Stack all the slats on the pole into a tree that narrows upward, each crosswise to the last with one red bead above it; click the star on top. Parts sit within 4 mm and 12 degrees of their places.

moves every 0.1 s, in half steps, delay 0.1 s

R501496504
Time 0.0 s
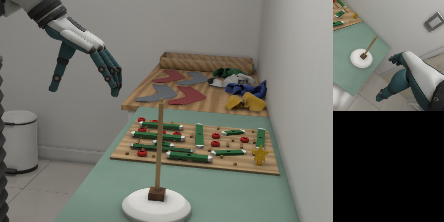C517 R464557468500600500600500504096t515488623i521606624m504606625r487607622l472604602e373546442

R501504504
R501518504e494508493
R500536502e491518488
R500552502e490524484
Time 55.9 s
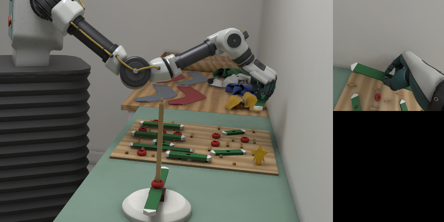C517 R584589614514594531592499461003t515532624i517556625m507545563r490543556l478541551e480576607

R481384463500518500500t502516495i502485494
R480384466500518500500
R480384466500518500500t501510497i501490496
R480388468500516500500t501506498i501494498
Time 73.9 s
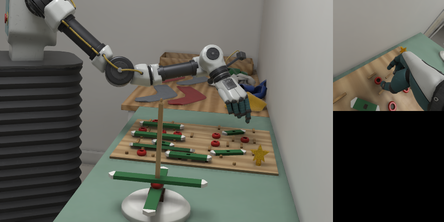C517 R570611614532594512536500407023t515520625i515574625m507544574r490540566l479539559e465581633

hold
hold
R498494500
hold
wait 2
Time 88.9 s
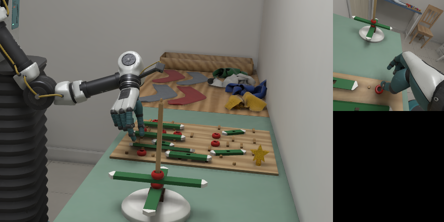C517 R486614568530594485463497407023t515520624i515574625m506543574r490540566l479539559e406596609

hold
hold
hold
R498500500
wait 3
B500500501
B501504511
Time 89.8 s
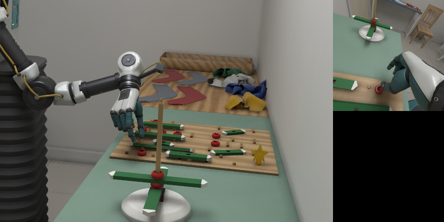C517 R486614568530594485463497407023t515520624i515574625m506543574r490540566l479539559e406596609

B503512528
B505519546
B506523554
B506522551
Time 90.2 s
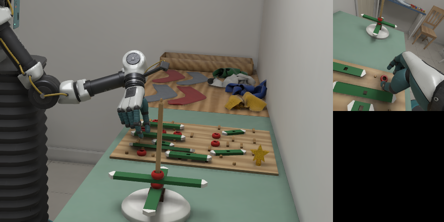C517 R492614581531594488470498405023t515520624i515574625m506543574r490540566l479539559e409596618

B504516538
B502507519
hold
hold
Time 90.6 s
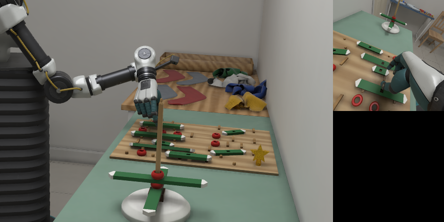C517 R501614606532594491481497402023t515520624i515574625m506543574r490540566l479539559e414596631

hold
hold
hold
hold
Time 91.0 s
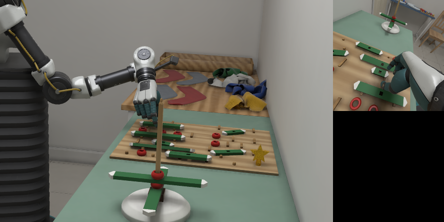C517 R500614604532594491480497402023t515520624i515574625m506543574r490540566l479539559e414596630

hold
hold
hold
hold
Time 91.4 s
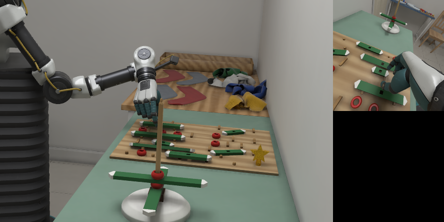C517 R500614604532594491481497402023t515520624i515574625m506543574r490540566l479539559e414596630

R503498495500500502500t500505500i500496500
R511502485503500505500
R521506468504498509500i500496500
R528512461507498511500t500504499i501497499
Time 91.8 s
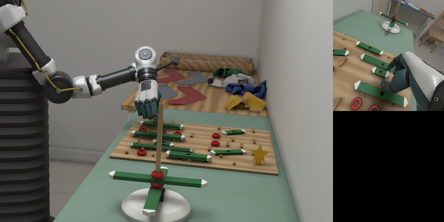C517 R501615603530595492481498402019t516523624i515571625m506543574r490540566l479539559e416595629

R521520466506498509500t499500500i500501500
R512526479504500507500t500506499i500495499m500500499r500500499l500500499
R500532492t501511498i501489498m500500497r500500497l500500497
R496532499t501515496i502484496
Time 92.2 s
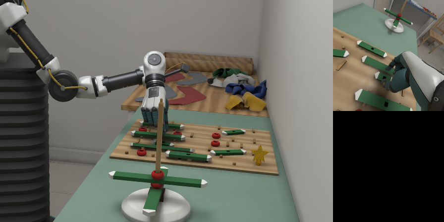C517 R506620596524597496482500402015t515526624i516569625m506543574r490540566l479539559e421593623

R494528501t499494501i499504501m500500502r500500501l500500501
R496518501m500500502l500500502
R497508503m500500502
Rl500500501
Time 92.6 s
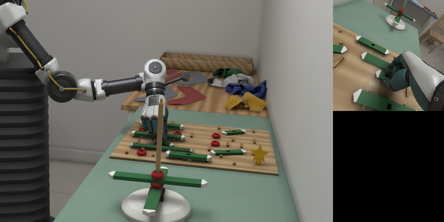C517 R506626596523597496481500402010t515529624i516565625m506543573r490540565l479539558e420593623

hold
hold
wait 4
R499494502
hold
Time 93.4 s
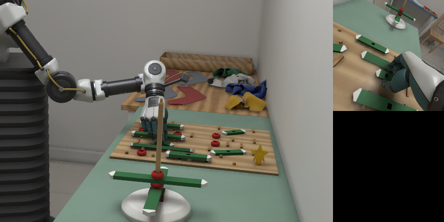C517 R505626596523597496481500402016t515524624i515569625m506543574r490540566l479539559e419594623

hold
R498496500
hold
Rt501506500i500496500
hold
Rt500505500i500496500
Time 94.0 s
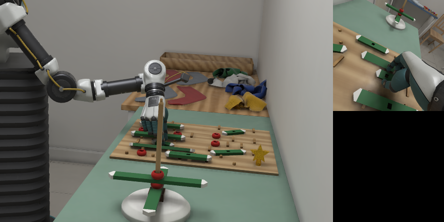C517 R505626596523597496481500402013t515527624i515567625m506543574r490540566l479539559e419594623

Rt500504500i500496500
Rt500504500i500496500
Rt500504500i500496500
Rt500504500i501495500
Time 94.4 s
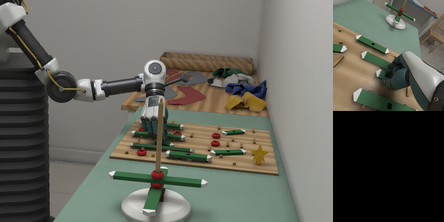C517 R505626596523597496481500402006t515532624i515563625m506543574r490540566l479539559e419594623

Rt500505500i501495500
Rt500505500i501495500
Rt499505500i499500500
Rt499504499i500496499
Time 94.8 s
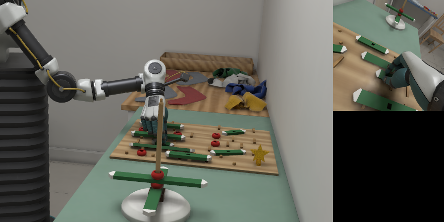C517 R505626596524597496481500402000t516536625i516559626m506543574r490540566l479539559e420593623

Rt500510496i501489496m500500498r500500498l500500498
Rt501516494i503483494m500500497r500500497l501500497
Rt501517493i503482493m500500497
Rm500500497r500500497l501501497
Rm500500497r500500497
Rm500500497l500500498
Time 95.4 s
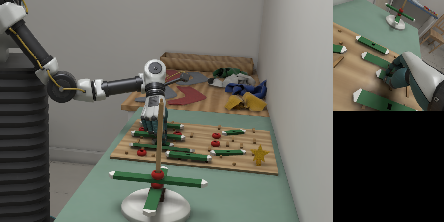C517 R506626596524597496481500402000t515536625i516559626m506543570r490540562l479539556e420593623

Rm500500497r500500497l500500498
hold
Rm500500497r500501497l500501498
R499488502
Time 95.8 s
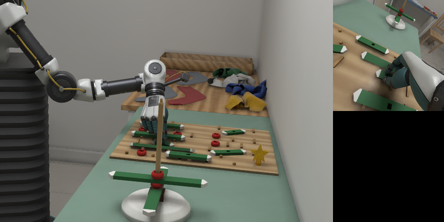C517 R506626596524597496481500402000t515536625i516559626m507544567r490540559l479540553e420593623

R499476502m500500497l500501498
R504462501t502515495i503484494m500501498r499501499
R512460499500500498500t502510497i502490497m500501498r499501499l500501499
R533470501499500494500t501508497i501491497
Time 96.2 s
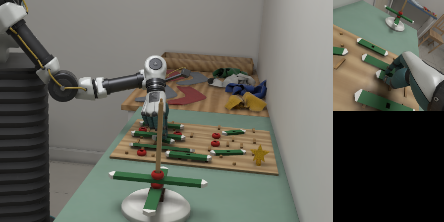C517 R506621596524597496481500402001t515536624i516559626m507544564r490542557l478541551e421593623

R553486500498500492500r500501499
R572496500497498488500r500501500
R578498498497500488500t501509497
R564504500498500490500t502511497i502489496
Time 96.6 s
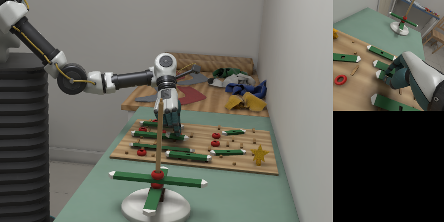C517 R518619595529595495482500402001t515535624i516559626m507545563r490542556l478542551e428587624

R543512500498500492500t501513496i502487495
R520524499t502515495i503486495r500501499
R506528501t502517494i503485494
R499524502t501512496i501490496
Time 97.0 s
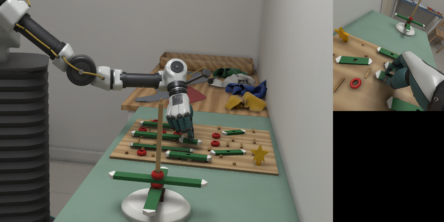C517 R527623595533594494482500402001t515535624i517558626m507545563r490543556l478542551e435579626

R497516503t501509497i500492497
R498508500
hold
Rt502509498m500500501r500499501
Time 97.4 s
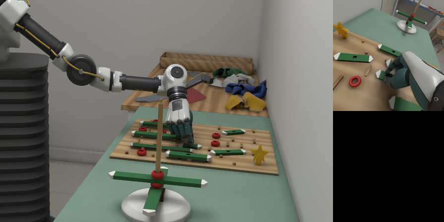C517 R527627595533594494482500402001t514535624i516559625m507545563r490543556l478542551e435579626

hold
hold
Rt502507498i501494498m500500501l500499501
Rt501499499i500501499m500498503r500500503
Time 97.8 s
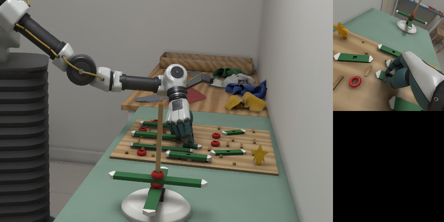C517 R527627595533594494482500402001t514535625i516559625m507545564r490542557l478542551e435579626

Rt501491500i499509500m500499507r500499504l501497505
Rt500488500i499511500m500500505r500498507l501498505
Rt500488500m500500504
Rr500499505l500500502
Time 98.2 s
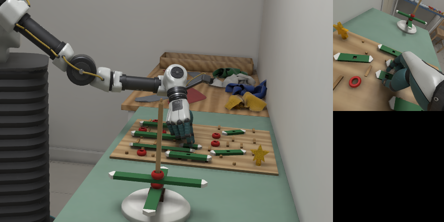C517 R527627595533594494482500402014t515526624i515567625m507544570r490541562l479539556e435579626

Rt500498500m499500502r500500502l500500502
Rm499500502r500500502
Rt500501500m500500502l500500502
Rm500500502
Rm500501502
hold
R497488503
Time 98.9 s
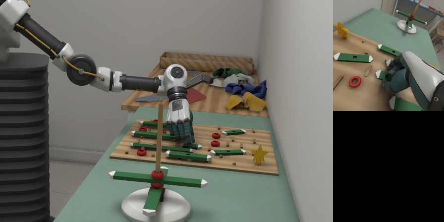C517 R527627595533594494482500402019t515523624i515570625m506543573r490540566l478539559e435579626

R497474503
R489464498498500499500
R478460493494500499500
R457462481490498502500
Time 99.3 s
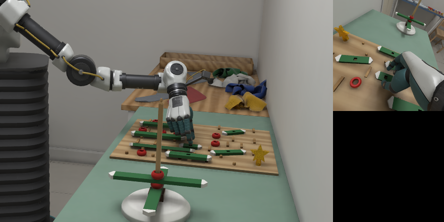C517 R527623595533594493482500402019t515523624i515570625m506544574r490540566l478539559e434580626

R436466472485498506500
R420470463479498505500
R416470464479498505500
R429474469482498504500
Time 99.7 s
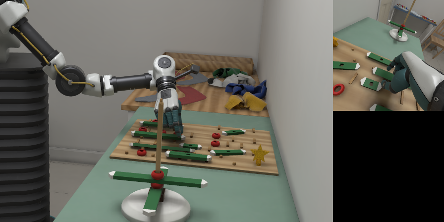C517 R515617589531594484483489402019t515523624i515570625m506544574r490540566l478539559e425589622

R450482481486500503500
R471490490490500502500
hold
hold
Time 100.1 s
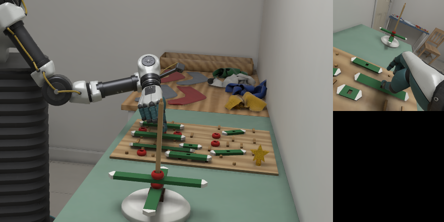C517 R504613584529592475484479403019t515523624i515570625m506544574r490540566l478539559e416596619

hold
R500502508t500499500i500501500
R500512518
R502528524501500498500
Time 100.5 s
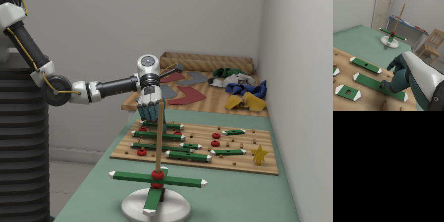C517 R504614584529592475484479404019t515523624i515571625m506544574r490540566l478539559e416596619

R502538524
R500540510
R498536500
R497528495
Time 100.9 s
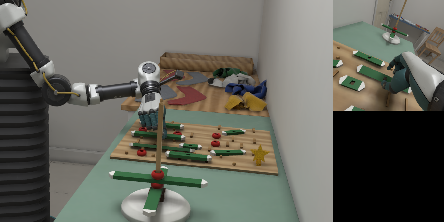C517 R505621588530592475484479403020t515522624i515571625m506544574r490540566l478539559e415596622

R497518497
R498508499
hold
hold
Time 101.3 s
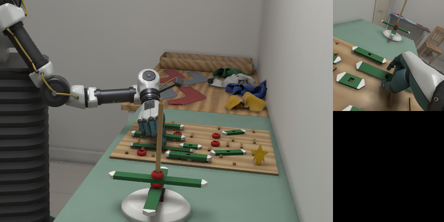C517 R504626587530592475484479403020t515522624i515571625m506544574r490540566l478539559e414597621

hold
R499496502494500499500
R499498504488500501500
R497498507484500502500
R497498505484500502500
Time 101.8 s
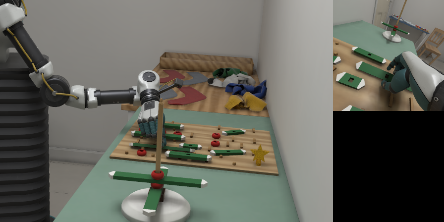C517 R505626587530591472484476404020t515522624i515571625m506544574r490540566l478539559e414597622

R499496502490500500500
hold
hold
hold
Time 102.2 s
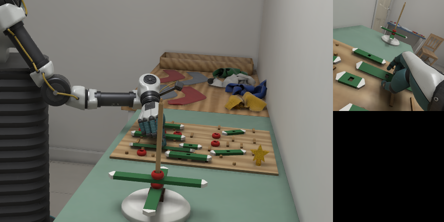C517 R505626588529589465485468406020t515522624i515571625m506544574r490540566l478539559e414597624

Rt500505500i500496500
hold
Ri500495500
Rt500504500i500495500
Ri500495500
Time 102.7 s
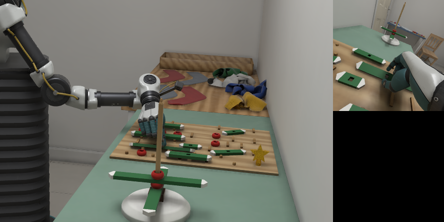C517 R505626588529589465485469406014t515527624i515568625m506544574r490540566l478539559e414597624

Rt500504500i500495500
Rt500504500i500495500
Ri500495500
Rt500504500i500499500
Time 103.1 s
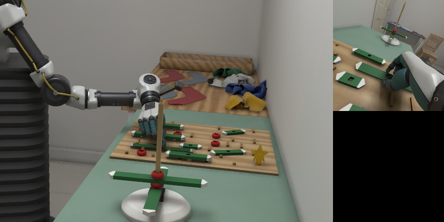C517 R505626588529589465485469406008t515531624i515563626m506544574r490540566l478539559e414597624

Rt500504500
Rt500504500i500501499
Rt500505500
Rt500505498i501492498m500499499r500500499
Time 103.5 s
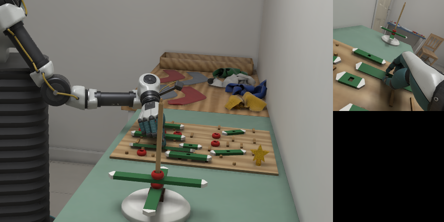C517 R505626588529589465485469406004t515534625i515562625m506544574r490540566l478539559e414597624

Rt500507498i501490498m500499497r500500497l501501498
Rt500507497i501490498
Rt501509497i502491497m500500497r500500497l501500497
Rt501510497i502490497m500500497r500500497l500500498
Rt501511496i502489496m500500497r500500497l500500498
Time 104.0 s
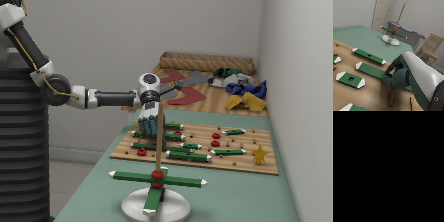C517 R505626588529589465484469406001t516535624i516558625m506543571r490540563l479539557e414597624

Rt501512496i502488496m500500497r500500497l500500498
Rt501514495i502487495m500500497l500501498
R498486500t501515495i502486495m500500497r500501498l500501498
R498470500
R498446500500498500500t501514495i501487495m500500497r500501498l500501498
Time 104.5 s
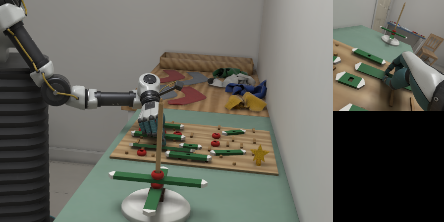C517 R504625588529589465485469406001t516534624i517558625m506544567r490540560l478540554e414597624

R500428500500494500500t501509497i501492497r500501498
R503426495502484500500t501507498i501494498m500501498
R506434492504474499500i501494498r499501499
R507444488506466499500r499501499
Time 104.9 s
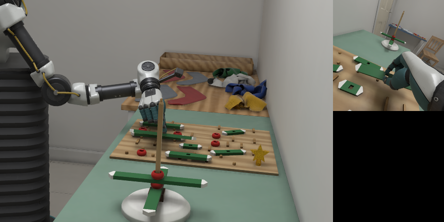C517 R505614587531589467489469405001t515534624i516558625m506544564r490542557l478541552e415597623

R507448488506464501500
R509450488506462501500
R509450488506462501500
R509452488506462501500
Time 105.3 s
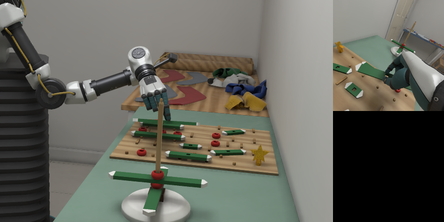C517 R507604585536591478510473404002t515534624i516558625m506545563r490542557l478541552e412598615

R511450487506462501500
R511452487506462501500
R511450487507462503500
R509452488505462503500
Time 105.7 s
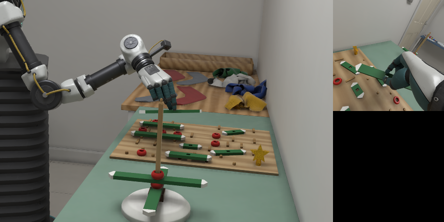C517 R510594583540592495539478410002t515534624i516558625m506545563r490542557l478541552e412596603

R512450489505462503500t501508498i501493498
R512452489505462503500t501507498i501494498
R512450489505462505500t501508498i501493498
R511450487505462505500
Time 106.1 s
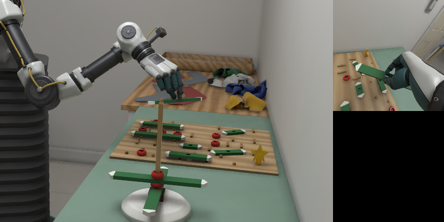C517 R513585581537593508562482423002t515535624i516558625m506545563r490542557l478541552e413590588

R512450489505462505500t501509497i501491497
R512450489505462505500t501511496i501489496r500501499
R512450489505462505500t502513495i502488495l500500499
R514450489505462505500t501514495i502486495
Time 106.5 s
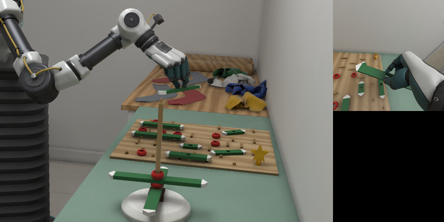C517 R515576578529593520581487442002t515535624i516558625m506545563r490543556l478541552e414579573

R514450491503462505500t502516494i503484494
R514450491503462505500m500501499
R512450491501462506500t502514496i502487495
R512450489501462506500t501508498i500492497
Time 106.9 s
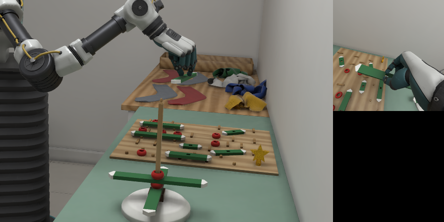C517 R518567576518594530594492466002t515535624i517558625m506545563r490543556l478541551e419568566

R514450489501462506500t501506498i500494498
R514452491501464506500m500499501
R513454493501466506500t501509497i501492497
R507464496499472504500t501510497i501490497
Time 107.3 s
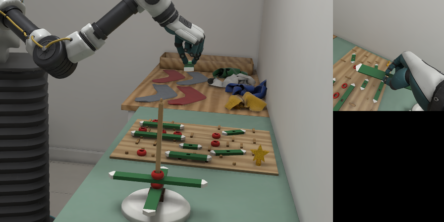C517 R521557573506594534600497492002t515534624i516558625m506545563r490543556l478541551e429559569

R503474497499482502500t502512496i502489496
R500486500t501510497i501490497m500501499
R498492500500498500500t501507498i501494498
hold
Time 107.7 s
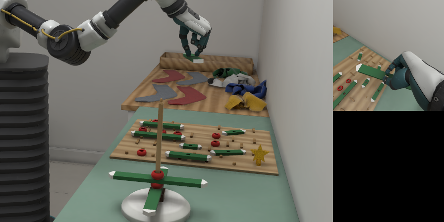C517 R523552573498594534600500506002t515534624i516558625m507545563r490543556l478541551e435552574

Rm500500501l501500501
Rr500500501
hold
hold
R495496503
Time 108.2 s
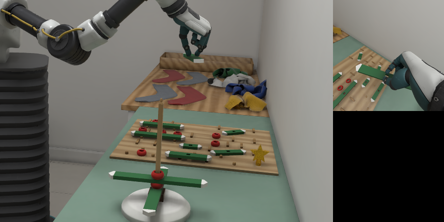C517 R523553573498594534600500506002t515534624i516558625m507545563r490543557l478541552e436552574

hold
hold
hold
B500498499
B499493497
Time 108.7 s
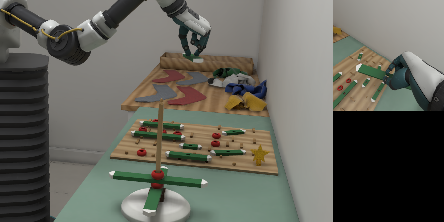C517 R522553573498594534600500506002t515534624i516558625m507545563r490543557l478541552e435552574

B498485493
B497477490
B496469486
B495463483
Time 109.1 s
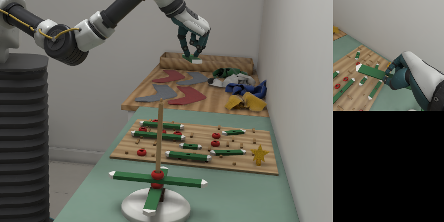C517 R521552565499594534600500505002t515534624i516558625m507545563r490543557l478541552e434552567

B494458481
B493455479
B493453478
B492452478
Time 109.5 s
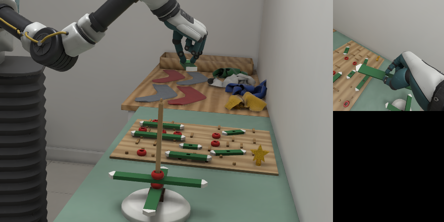C517 R518553543500594534600500500002t515534624i516558625m507545563r490543557l478541552e430552546

B493452478
B493454479
B494458480
B494463483
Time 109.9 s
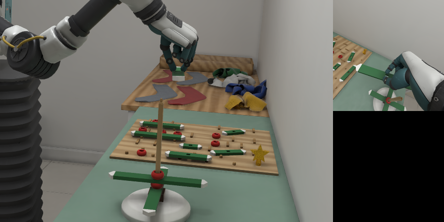C517 R510553509503594534600500493002t515534624i516558625m507545563r490543557l478541552e424552522

B496469486
B497476489
B498484492
B499492496
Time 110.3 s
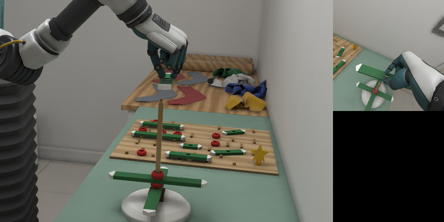C517 R504553489504594534599500489002t515534624i516558625m507545563r490543557l478541552e419552506

hold
hold
hold
hold
